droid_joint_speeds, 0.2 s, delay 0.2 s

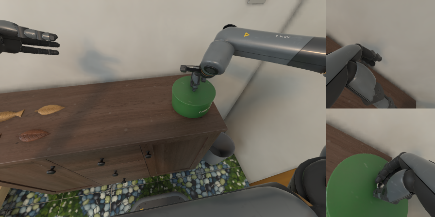R joints 73 85 -70 115 -114 68 -110, 542 -224 116, -2 3 -100, 96 -27 -2, 11, tips 17 37 124, 25 64 125, 6 64 124, -13 42 56. L joints 26 47 16 129 68 -89 104, 556 237 351, 30 -88 -36, -81 -43 39, 96, tips 17 13 122, 29 -106 124, 6 -107 125, -18 -107 121. Torso joints 570. Camera 125 -12 518, 62 -10 -78, -16 -99 0

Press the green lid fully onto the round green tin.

[0.00, 0.00, 0.00, 0.00, 0.00, -0.01, 0.00, 1.00, 0.000, 0.000, 0.000, 0.000, 0.000, 0.000, 0.000, 0.000, 0.000, 0.000, 0.000, 0.000, 0.00, 0.00, 0.00, 0.00, 0.00, 0.00, 0.00, 0.00, 0.000, 0.000, 0.000, 0.000, 0.000, 0.000, 0.000, 0.000, 0.000, 0.000, 0.000, 0.000, 0.000]
